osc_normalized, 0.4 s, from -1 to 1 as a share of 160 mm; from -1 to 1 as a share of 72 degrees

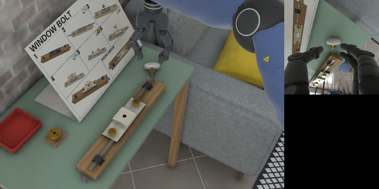R 616 -991 73, -1 22 -98, -100 -10 -1, 51, tips 0 -37 176, 15 36 178, -15 36 178. Base. Camera 466 -67 992, 12 -62 -77, -98 -19 0

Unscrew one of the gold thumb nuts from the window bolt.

[-0.001, 0.171, 0.112, -0.027, 0.005, -0.369, 0.57, 0.000, 0.013, 0.000, 0.000, -0.014, 0.000, 0.000, -0.018, 0.000, 0.000, 0.000, 0.000]
